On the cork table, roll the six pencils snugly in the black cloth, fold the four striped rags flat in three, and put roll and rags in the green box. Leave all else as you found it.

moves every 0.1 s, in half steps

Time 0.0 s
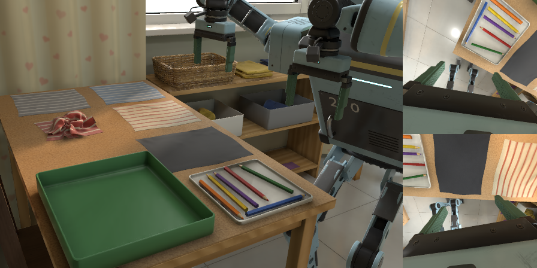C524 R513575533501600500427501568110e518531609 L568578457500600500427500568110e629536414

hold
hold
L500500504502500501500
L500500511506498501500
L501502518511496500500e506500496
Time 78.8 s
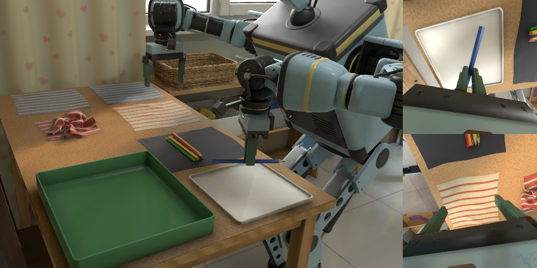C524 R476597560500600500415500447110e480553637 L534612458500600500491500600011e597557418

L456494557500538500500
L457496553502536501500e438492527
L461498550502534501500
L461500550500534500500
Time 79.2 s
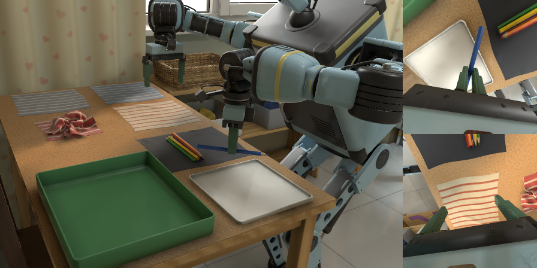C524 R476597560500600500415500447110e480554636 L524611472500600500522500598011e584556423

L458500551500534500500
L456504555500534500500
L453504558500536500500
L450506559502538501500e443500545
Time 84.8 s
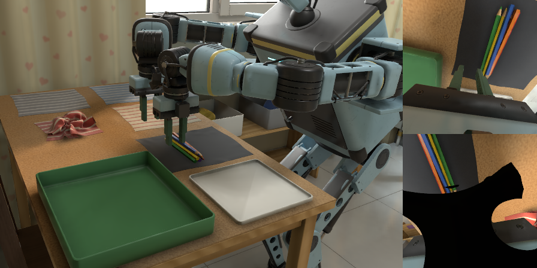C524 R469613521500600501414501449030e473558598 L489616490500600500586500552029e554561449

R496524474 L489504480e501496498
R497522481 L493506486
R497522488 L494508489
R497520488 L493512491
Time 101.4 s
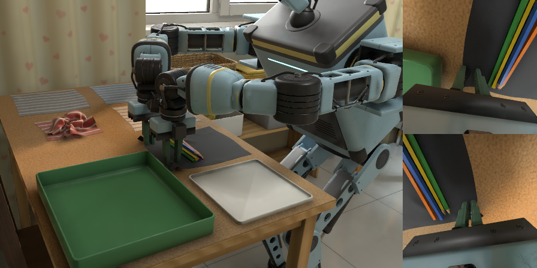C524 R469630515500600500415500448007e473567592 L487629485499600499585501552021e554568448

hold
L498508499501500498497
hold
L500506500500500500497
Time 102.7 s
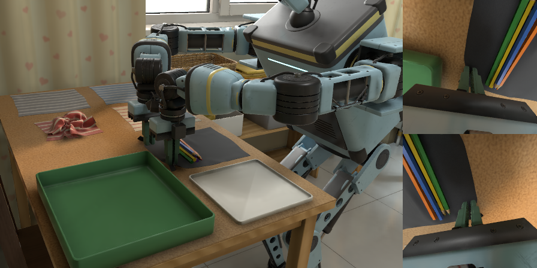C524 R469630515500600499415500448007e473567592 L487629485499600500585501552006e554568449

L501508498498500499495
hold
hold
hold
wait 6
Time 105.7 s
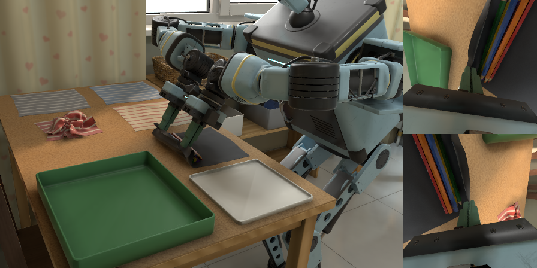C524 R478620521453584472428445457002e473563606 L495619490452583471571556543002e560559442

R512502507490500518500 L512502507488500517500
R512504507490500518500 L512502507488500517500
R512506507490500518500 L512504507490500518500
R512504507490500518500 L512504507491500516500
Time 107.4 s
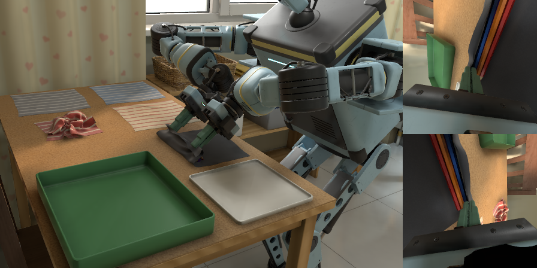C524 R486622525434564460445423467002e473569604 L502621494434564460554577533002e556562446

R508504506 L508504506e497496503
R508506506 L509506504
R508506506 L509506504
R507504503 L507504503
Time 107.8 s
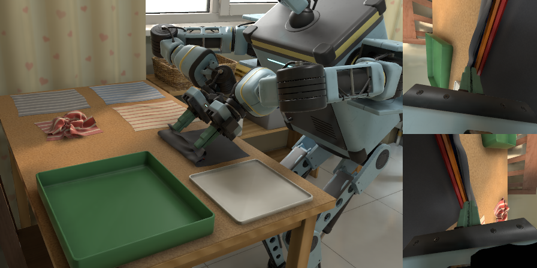C524 R487623526434564460445423467002e473570604 L504622495434564460555577533002e556562447

R504502502 L504502502
hold
hold
R500500500 L500500500
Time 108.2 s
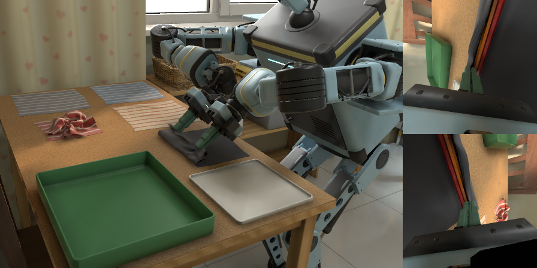C524 R488624527434564460445423467002e473571603 L504623496434564460555577533002e555562447

R500500500500500500510 L500500500500500500510
R500500500500500500506 L500500500500500500506
R502498501500500500504 L502498501500500500505
hold
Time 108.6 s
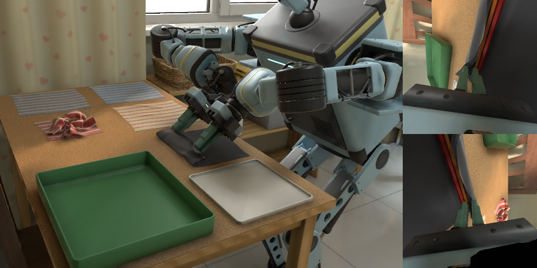C524 R488623527434564460445423467010e473571603 L505622496434564460555577533010e555562447

R502498501 L502498501
R504500502501500498500 L504500502503500499500
R505502502502500495500 L507502505504500495500
R508504506506500492500 L508504506506500492500
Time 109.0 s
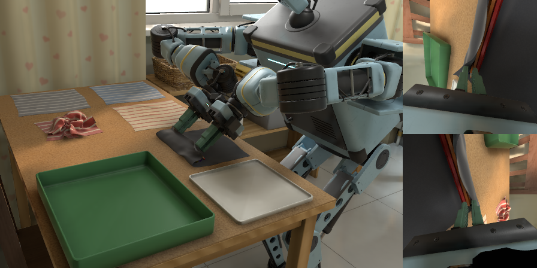C524 R489624527436566461443425466010e473570604 L506623496436566461556575534010e556562446

R510504507507500488500 L508504506507500490503
R510504507508500486500 L509504504507500488503
R508506506508500486500 L510506507508500486500
R508506506509500484500 L510506507509500484500
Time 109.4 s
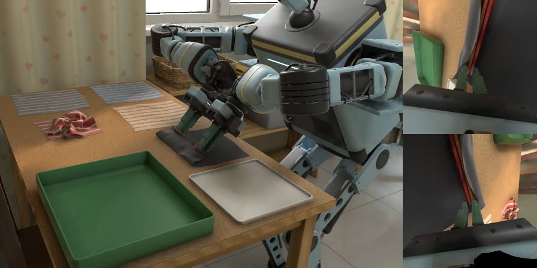C524 R491625529443575465436433462010e473570605 L508624498442574465563567539013e557563445

R510506507509500484500 L510506507510500482500
R512508507512500483500e499486502 L511508505511500481500
R511508505512500481500 L510508507511500481500
R511506505511500479500 L510506507511500481500
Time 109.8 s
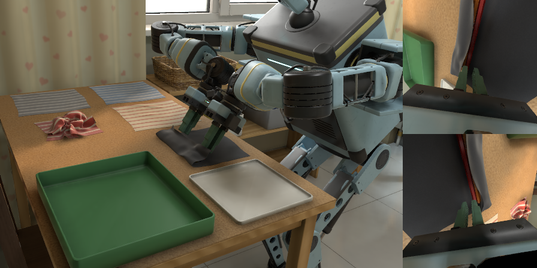C524 R494626530453584472428446457010e472567605 L510625499453584472572555543013e558564443

R510504507511500481500 L510504507512498481500e507496494
R508500506510500482500 L509502504510498482500
R507498503509500484500 L507498503509500484500
R507496505508500486500 L507496503509500484500
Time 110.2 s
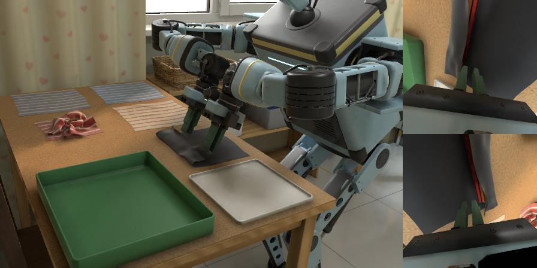C524 R496626531465591479422459453010e473566607 L512625500465591478578541548013e559563442

R507488505508500486500 L507488505508500486500
R507486505507500488500 L507486505507500488500
R505486502507500490500 L505484502507500490500
R502490501505500493500 L502490501505500493500
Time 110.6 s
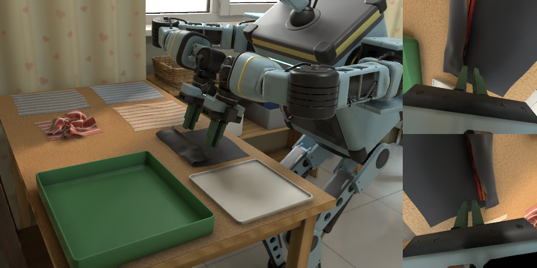C524 R497623532473595484419468451010e473564607 L513622501473595483581532550013e560562441

L500496500
hold
hold
R499488488503500493516 L496488500503500493513
R496476479508500486529 L489476500508502486526
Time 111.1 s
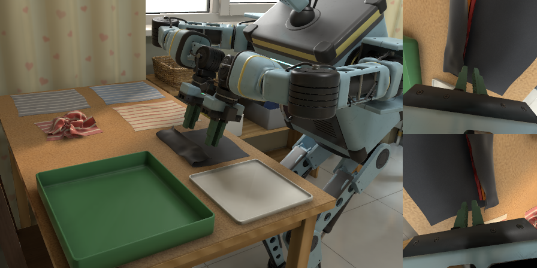C524 R497622531475596485418471451017e473563607 L513621501475596484581529550017e560562441

R495472476510498482500 L486472498510502482500
R495476476510498482519 L486478496510500482519
R491482481510500482500 L486484496512500483500
R488488484510500482510 L485490494512500483510
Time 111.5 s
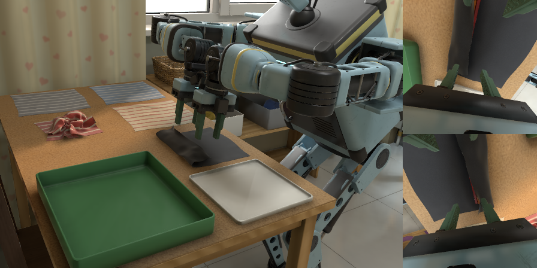C524 R496617527486599491416484449050e473560602 L510616500486599491584517551050e560561441

R482496486511500481500 L482496490510500482500
R480500487511500481510 L481500489510500482510
R476502485511500481500 L477500488512500481500
R476502485512500481508 L475500487512500481508
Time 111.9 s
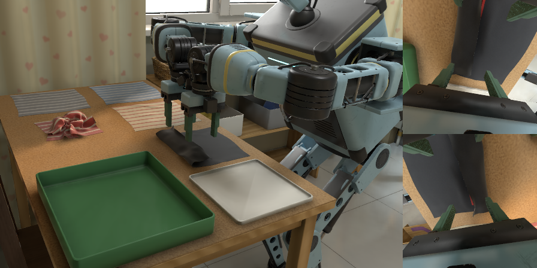C524 R491616523502600501414502448070e473562598 L505615498501600501586499552071e559563443

R476502485512500481500 L476504485511500481500
R478504486510500482503 L480504487510500482503
R482504490509500484500 L482502490509500484500
R490504493508500486500 L490504493508500486500
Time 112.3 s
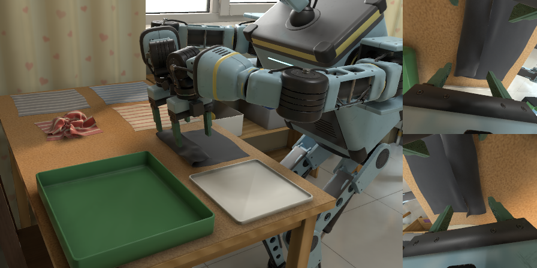C524 R486617520516598509416518449081e473564593 L501616495515599509584483551082e556565447

R497508497507500490500 L495508498507500488500
R498512499506500492503 L498512499507500490503
R499518502506500492500 L500518500506500492500
R500522500506500492500 L502522501503500493500e496508505
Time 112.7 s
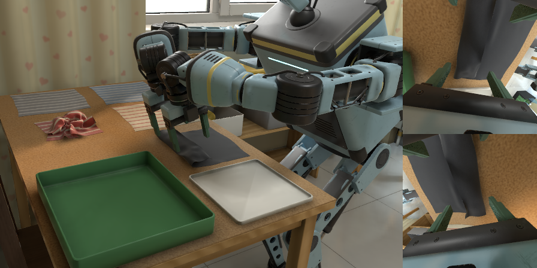C524 R486619520523596514418527450084e474566590 L500618495523596514583474550085e554568449

R502524501503500493500e500510489 L500524500503500493500
R502522501502500495500 L500522500503500493500
R500518500502500495500 L500518500504500495500
R500516500504500495500 L502514501503500497500
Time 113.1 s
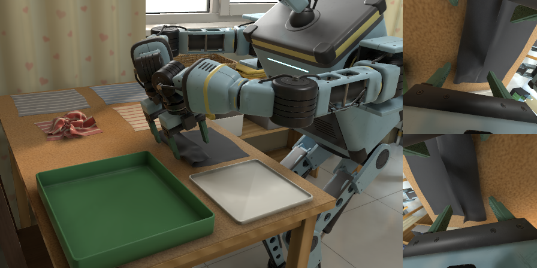C524 R486624520528595516419533451084e474569588 L500623495527595516581468549085e553571450

R500508500503500497500 L500508500502500496500
R502504501502500496496 L502504501502500496496
R503502503 L503502503502500496500
R504500502501500498495 L504500502502500496496
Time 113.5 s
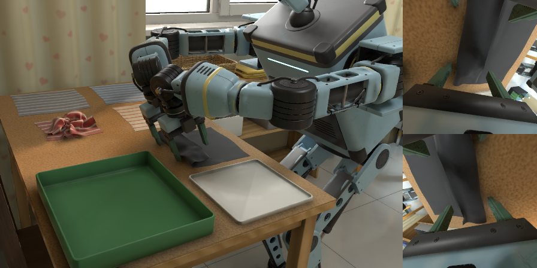C524 R486625520530594518420535452080e474570588 L501624495530594518580465548081e553572451

R505500502502500496500 L505500502
R505502502502500496494 L505502502501500498494
R505502504 L505502504
R505500504500500500493 L505500504501500498493
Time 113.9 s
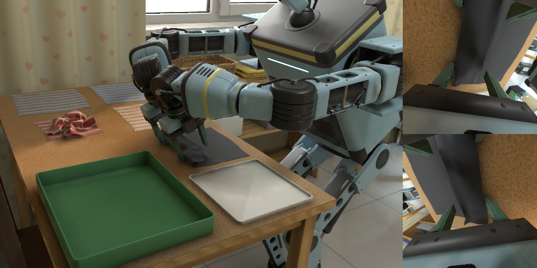C524 R487626521532593519421537452069e474570588 L502625495531593518580464548071e553572451

R505500502 L507500505
R505500502503500499500 L507500503
hold
R502500501500500500500
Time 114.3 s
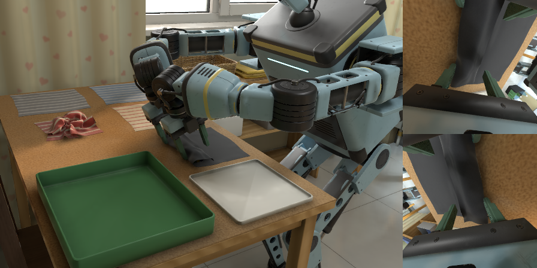C524 R488626521533592520421538452062e474570588 L503625496532593519580463548064e553572450

hold
hold
hold
hold
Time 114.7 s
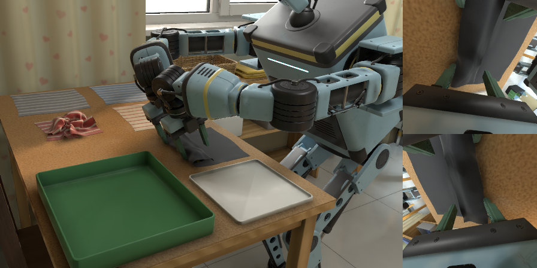C524 R488626521532593519421538452062e474570588 L503625496532593519580463548064e553572450

R502502501497500507497 L500504500497500507497
R502506501493500512500 L502506501493500512496
R501506503491500516500 L504506502491500516500
R501506503491500516500 L502504501491500516500
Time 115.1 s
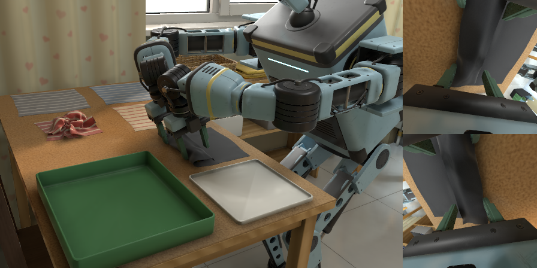C524 R489627522525596515418529451059e474570591 L503626496525596514582472549060e555572448

R502504501491500516500 L502506501491500516500
R502506501492500514500 L502506501492500514500
R502506501489500515500e497490516 L502506501491500516500
R502508501488500517497 L500508500490500518497e507488490
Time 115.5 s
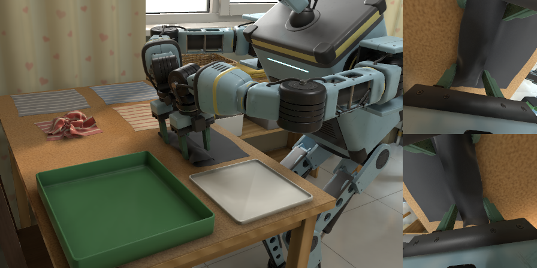C524 R489628522516598510416518449059e473568594 L503627497515598509584483551060e557571445

R502506501490500518500 L500508500490500518500
R502506501491500516500 L502506501491500516500
R500506500493500512500 L502506501493500512500
R500504500494500508500 L500504500494500508497
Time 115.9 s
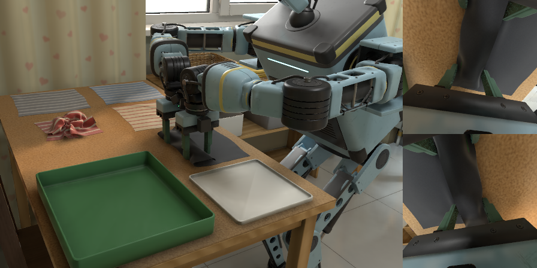C524 R489629522502600501415503448056e473567597 L504628497502600501586498551057e558569443

R500502500 L498502499498500504496
R498502499500500500496 L498502499500500500497
R496502498 L498502499
R497500497501500498496 L496500498501500498496
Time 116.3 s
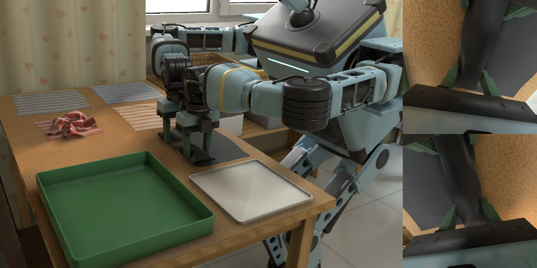C524 R489630522501600500415501448053e473568597 L503629497500600500586500551051e558569443

R497500497 L495500496
R495500498501500498496 L495502496501500498496
R495500498
R496500498500500500496 L496500498500500500496
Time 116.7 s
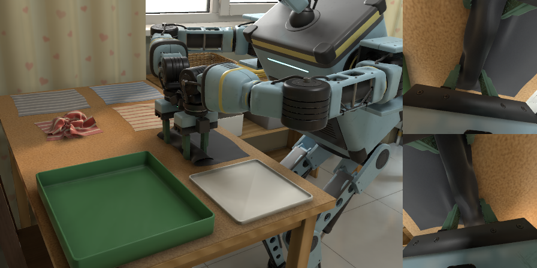C524 R488630521502600501414502448045e473568597 L502629496501600500586499551043e558569444

R496500498 L496500498500500500500
R495500498501500498496 L495500498501500498496
R495500496
R497500497500500500496 L496500498500500500496
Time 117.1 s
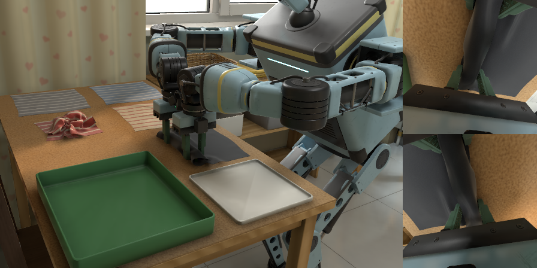C524 R487630521503600501415503448037e473568596 L502629495502600501586498551035e558569444

R496500498500500500500 L496500498500500500500
R496500498500500500496 L496500498500500500497
hold
R498500499501500498497 L498500499
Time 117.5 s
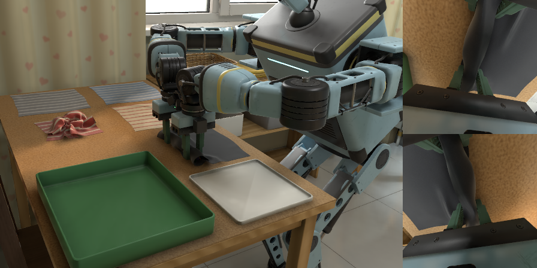C524 R486630520503600501415503448029e473568596 L501629495502600501586498551029e557569444

hold
L498500499501500498500
hold
hold
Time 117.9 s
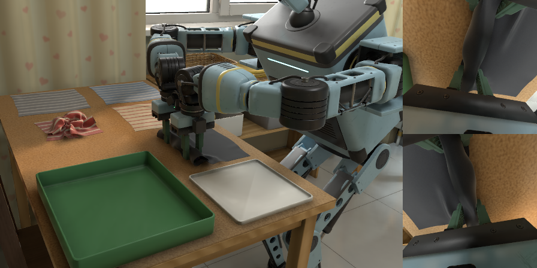C524 R486630520503600501415504448027e473568596 L501629495503600501586497551029e557569445

hold
hold
R500500500500500500497 L500500500500500500497
R500500500500500500497 L500500500500500500497
R500500500499500502497 L500500500500500500497
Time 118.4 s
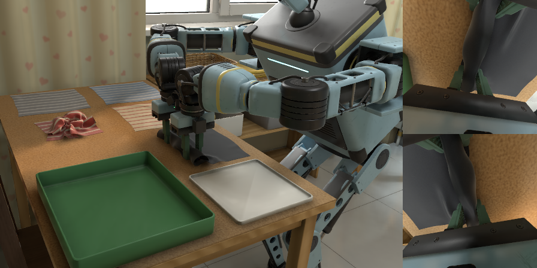C524 R486629520503600501415504448027e473568596 L501629495503600501586497551028e557569445

R500500500500500500497 L500500500500500500497
R500500500500500500497 L500500500500500500497
R500500500500500500497 L501500498500500500497
R500500500500500500497 L500500500500500500497
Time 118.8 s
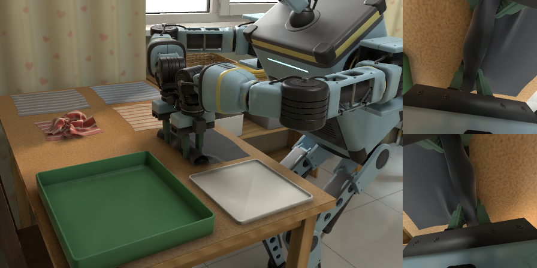C524 R486629520503600501415503448027e473568596 L501629495502600501586497551028e557569444

R500500500500502500497
R500502500500500500497 L500502500500500500497
R500500500500500500497 L502500501500500500497
R500500500500500500497 L502500501500500500497
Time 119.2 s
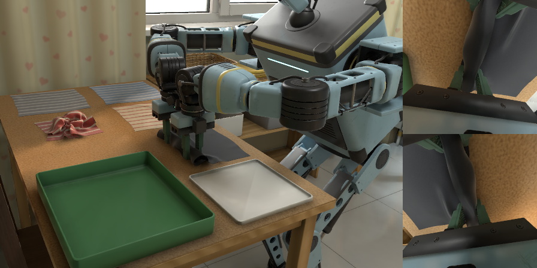C524 R486629520503600501415503448027e473568596 L501629495502600501586498552028e557569444

R500500500500500500497 L500500500500500500497
R498500499499500502497 L500500500499500502497
R498500499497500507497 L498500499497500507497
R499500497493502512497 L498500499493500512497
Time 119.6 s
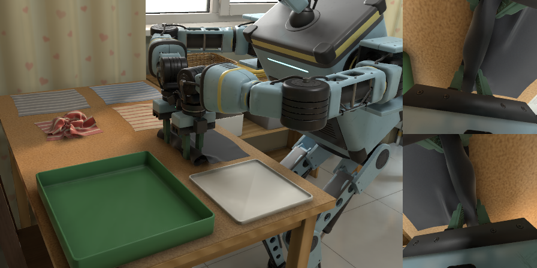C524 R486629520501600500415501448027e473568596 L501629495500600500586500552027e558569444

R497498497491502516497 L497498497491500516497
R495496498490500518497 L495496498490502518497
R495496498489500519497 L495496498488500519497
R495494496487500520497e500488511 L495494496487500520497e502482496
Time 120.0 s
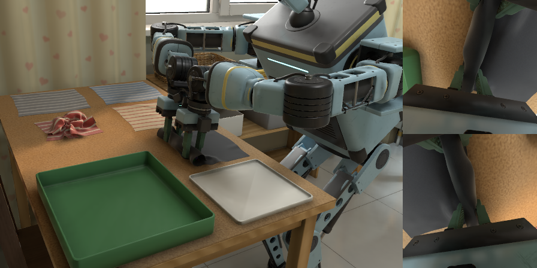C524 R485629520488599493415486449027e473567598 L500628494487599492585515551027e559568443

R493494495486500522497 L495494496486500522497
R493494497486500522497 L495494498485500524497
R493494497485500524497 L495494498485502524497
R493494497484502526497 L493494495485502524497
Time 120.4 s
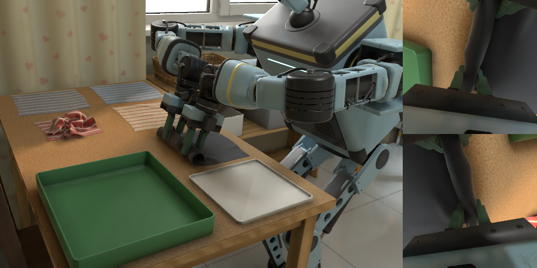C524 R484628519472594482420466451027e473566601 L498627494470594482580535548027e559565442

R493494495484502526497 L493494495485500524497
R495496496487500525497 L495496496484500526497
R495496498487500525497 L495496498484500526497
R493494497484500526497 L495494498484500526497
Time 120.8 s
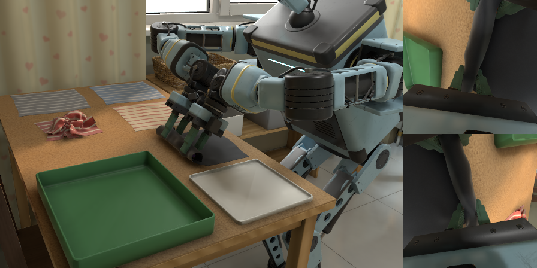C524 R483626518452583471429444457026e473567601 L497625493451582470570557543027e559564443

R493494497485500524497 L493494497485500524497e495494507
R495496498486500522497 L495496498486502522497e495496507
R497496497486500522497 L495496496486500522497
R497498497487502520497 L497498497487500520497
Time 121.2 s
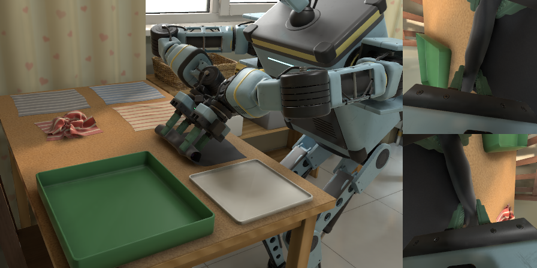C524 R482625517439570463440428464026e473569601 L496624492438569462559572536027e557564444

R496496498489502519497e500508489 L495496498489500519497
R496498498490500518497 L496498498490500518497
R496498498491500516497 L498496499491500516497
R496498498493500512497 L498498499493500512497
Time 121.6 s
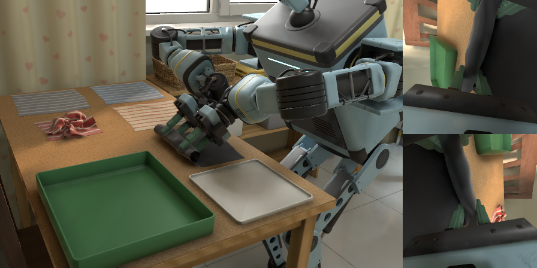C524 R481625517432560458449420469026e473571599 L495624492431559458551581531027e556565446

R498500499497500507497 L498498499495500507497
R500500500499500502497 L500500500499500502497
R500500500500500500497 L500500500500500500497
R500500500500500500497 L500500500500500500497
R500500500500500500497 L500500500500500500497
R500500500500500500497 L500500500500500500497
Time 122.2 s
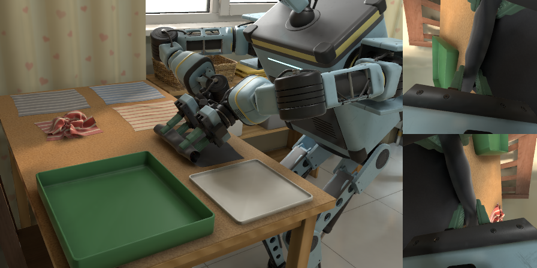C524 R481625517430557457451418470026e473572599 L495624492429556457548583529026e556566447

R500500500500500500497 L500500500500500500497
R500500500500500500497 L500500500500500500497
R500500500500500500497 L500500500500500500497
R500500500500500500497 L500500500500500500497
R500500500500500500497 L500500500500500500497
R500500500500500500497 L500500500500500500497
R500500500500500500497 L500500500500500500497
R500500500500500500497 L500500500500500500497
R500500500500500500497 L500500500500500500497
R500500500500500500497 L500500500500500500497
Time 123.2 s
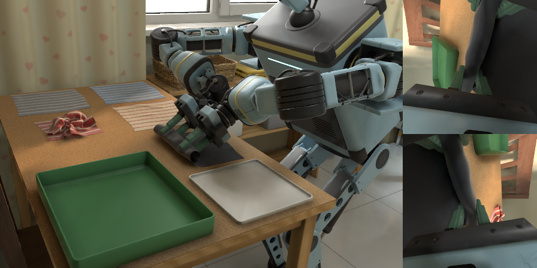C524 R481625517430557457451418470026e473572599 L495624492429556457548583529026e556566447

R500500500500500500497 L500500500500500500497
R500500500500500500497 L500500500500500500497
R500500500500500500497 L500500500500500500497
R500500500500500500497 L500500500500500500497
R500500500500500500497 L500500500500500500497
R500500500500500500497 L500500500500500500497
R500500500500500500497 L500500500500500500497
R500500500500500500497 L500500500500500500497
R500500500500500500497 L500500500500500500497
R500500500500500500497 L500500500500500500497
R500500500500500500497 L500500500500500500497
R500500500500500500497 L500500500500500500497
R500500500500500500497 L500500500500500500497
R500500500500500500497 L500498500500500500497
R500500500500500500497 L500498500500500500497
hold
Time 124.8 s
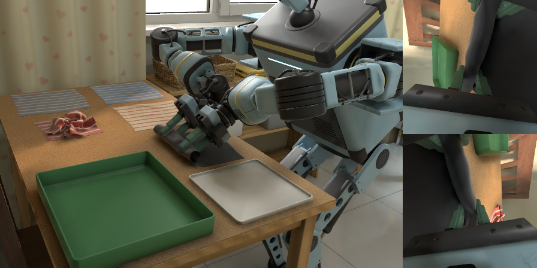C524 R481625517430557457451418470026e473572599 L495624492430557457548582529026e556566447

R500500500500500500504 L500500500500500500497
R500498500 L500500500500500500497
R500498500500500500505
R500496500
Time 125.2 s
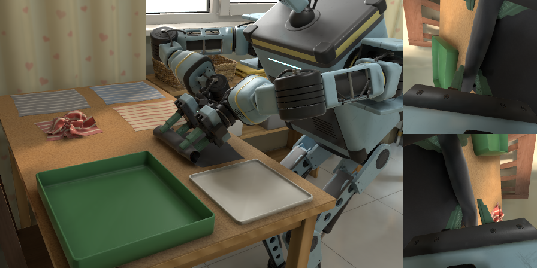C524 R480624517430557457451418471034e473572599 L495624491430557457549582529026e556566447

R500498500500500500504
R500498500502500496500 L500500500500500500497
R502500501503500493500 L500500500500500500497
R504500502507500488500 L500500500500500500497
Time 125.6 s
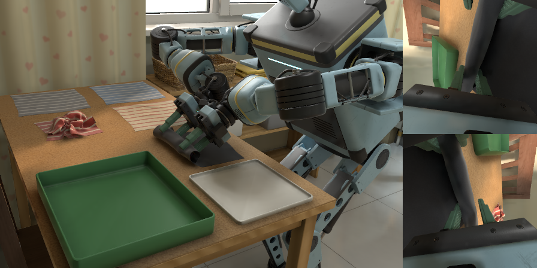C524 R481624517431559458449419470039e473571599 L495624491430557457549582529026e556566447

R505500502512500483504 L500500500500500500497
R505500502513500480500e498478504 L500500500500500500497
R503500503514500478500 L500500500500500500497e499496502
R501498503512500477500 L500498500499500502497e497490501
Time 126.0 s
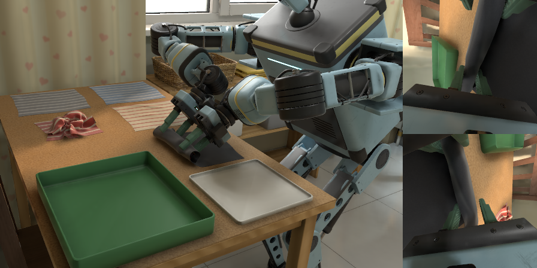C524 R482624517441572464439431463043e473567600 L495624491430557457549582529026e555566447

R502500501513500475504 L500498500501500503497e500498500
R504502502516500472500 L501500503500500500497e501504498
R502500501520500469500 L500500500500500500497e500498500
R504504502520500469500 L500502500500500500497
